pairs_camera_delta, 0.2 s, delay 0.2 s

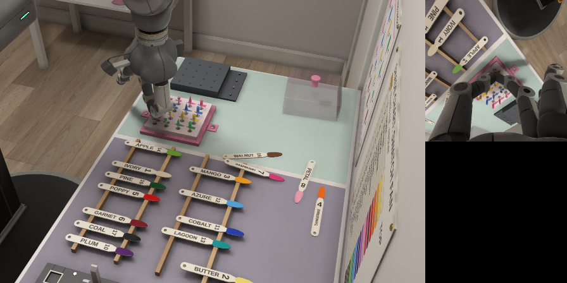R -126 -74 1064, -7 68 73, -47 -66 58, 0, tips 0 -11 175, 30 111 168, 0 6 178, -30 111 168. Base. Camera 739, 3 -73 -68

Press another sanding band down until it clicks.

position x=+7 y=-19 z=+16 grip=+1 thumb thumb_x=+0 thumb_y=+2 thumb_z=-1 index index_x=+0 index_y=+6 index_z=-5 middle middle_x=+0 middle_y=-4 middle_z=-2 ring ring_x=+0 ring_y=+0 ring_z=+0
